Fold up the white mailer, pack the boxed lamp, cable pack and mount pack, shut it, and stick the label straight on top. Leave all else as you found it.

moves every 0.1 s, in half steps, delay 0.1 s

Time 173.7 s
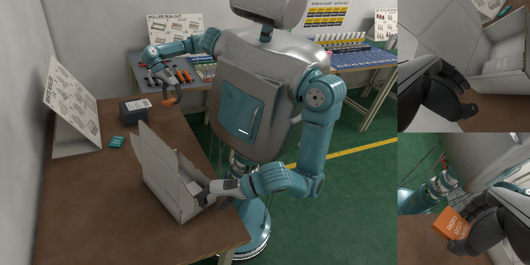C538 R478658509505597476587484453044t515517624i521576626m505576625e501616578 L523662371479598502597521489029t515475624i521431625m504431625e602661399

R519496394491504495500
R513502394493504496500e412480470
R507502410496506499500e414468467
R505502427498506499500t503520496i499486497
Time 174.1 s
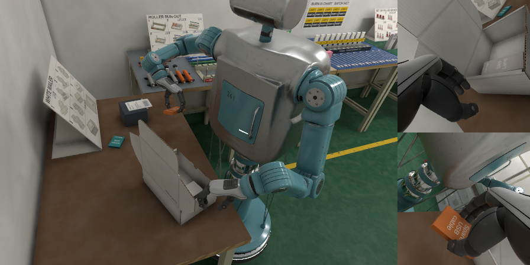C538 R482657487507595470585478452044t515517624i521576626m505576625e486614573 L523662371479598502597521489029t515475624i521431625m504431625e602661399

R504504435498506499500
R503506442500506497500e435468459
R501504448501506498500e459508462
R501504450502506501500e483554464
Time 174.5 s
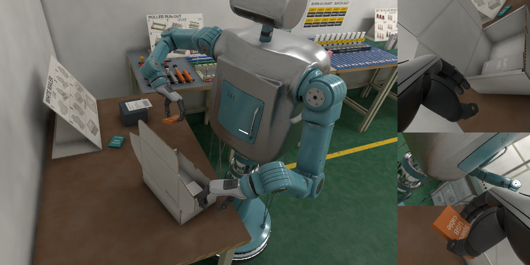C538 R484657473507595471583478449044t515517624i521576625m504576625e470606565 L523663371479598502597521489029t515475624i521431625m504431625e603661399

R503504452503506500500e496576459
R502504452e497572455
R503504436506506500500e489574434
R506506412510510501500e479582402
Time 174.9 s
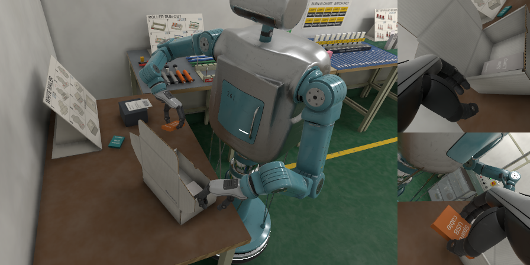C538 R484658463507596472581479445044t516517624i521576625m504576625e468619557 L523662371479598502597521489029t515475624i521431625m504431625e603661399

R507506392514514502500
R508504385517516502500
R510504386517516502500
R510506386519516503500
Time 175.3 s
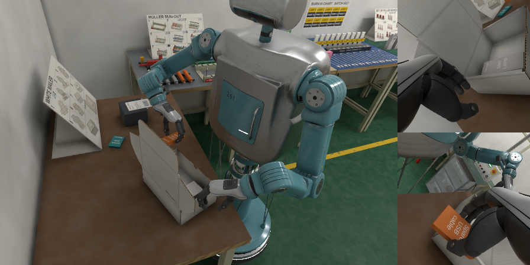C538 R485660442504598482576485437044t516517624i521576625m504576625e463635532 L523662371479598502597521489029t515475624i521431625m504431625e602661399

R509510393519516503500
R508516400519516503500
R505530422514512502500
R502548446509508502500
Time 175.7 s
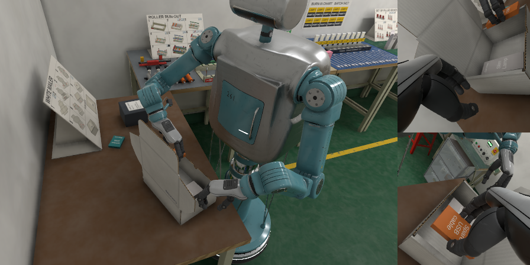C538 R487662420501600496568496427044t516517624i521576625m504576625e462638504 L523662371479598502597521489029t515475624i521431625m504431625e602661399

R499570470
R498590487
R498590496
R500572500t501519496i500487497
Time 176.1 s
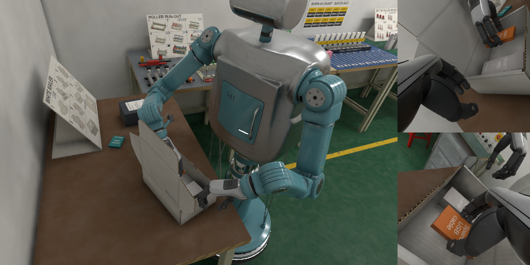C538 R487676412500600500566500425044t516517624i521576625m504576625e467642497 L523662371479598502597521489029t515475624i521431625m504431625e602661399

R500542500t500509499i500494499m500498500
R500518503t500499500i500500501m500501500
Ri500501500
Rt500499500i500501500m500501500
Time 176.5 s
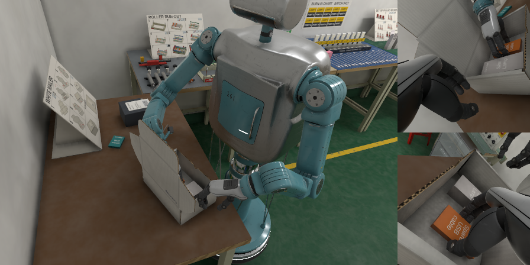C538 R487686412500600500566500425046t515516624i521577626m504577625e469645499 L523662371479598502597521489029t515475624i521431625m504431625e602661399

R500500500t500499500i500502500m500502500
Rt500497500i500503500m500503500
Rt500495500i500505500m500505500
Rt500496500
Rt500498500i500502500
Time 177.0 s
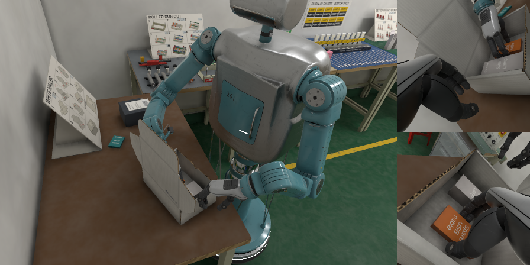C538 R487686412500600500566500425054t515512624i521581626m504581625e469645499 L523662371479598502597521489029t515475624i521431625m504431625e602661399

hold
hold
R500456500t500497500i500503500m500503500
R500414500t500491500i500509500m500509500
R496400502t500486500i500514500m500514500
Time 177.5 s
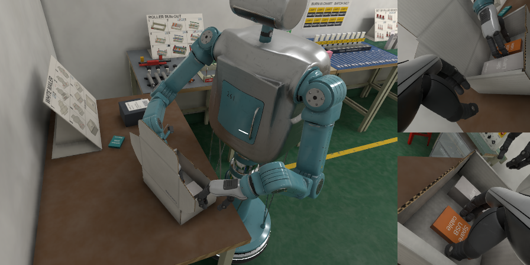C538 R487683412500600500566500425059t515510624i521584626m504584625e469644499 L523663371479598502597521489029t515475624i521431625m504431625e602661399

R493412508
R484430515
R473450527
R456472544
